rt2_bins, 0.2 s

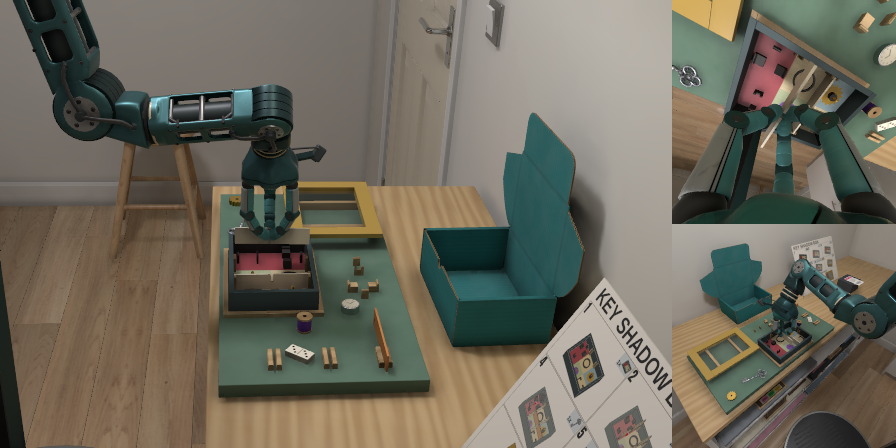R 419 115 111, 1 0 -100, 23 -97 1, 0, tips 0 -11 153, 6 3 151, -6 4 152. Base. Camera 717 -1176 803, -13 88 -45, 98 17 5

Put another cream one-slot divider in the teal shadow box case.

0 125 131 125 128 128 135 255 128 128 128 128 128 128 128 128 128 128 128 128
